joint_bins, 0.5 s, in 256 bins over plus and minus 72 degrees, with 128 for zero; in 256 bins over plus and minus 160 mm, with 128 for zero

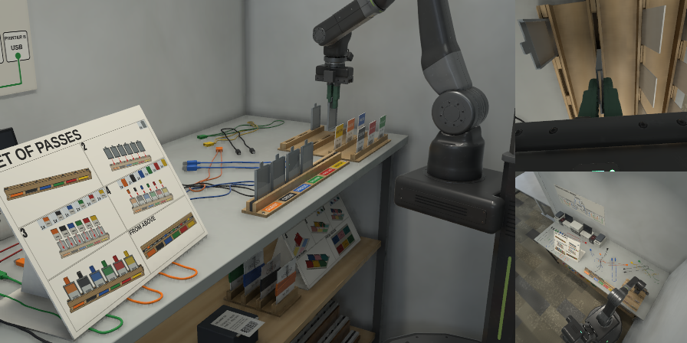R joints -8 27 95 0 57 83, 501 -3 1024, 2 0 -100, -97 -26 -2, 6. Torso joints 493. Base. Camera -723 1481 1413, 69 -65 -31, -69 -73 0

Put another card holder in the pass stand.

101 120 138 128 126 157 0 128 128 128 128
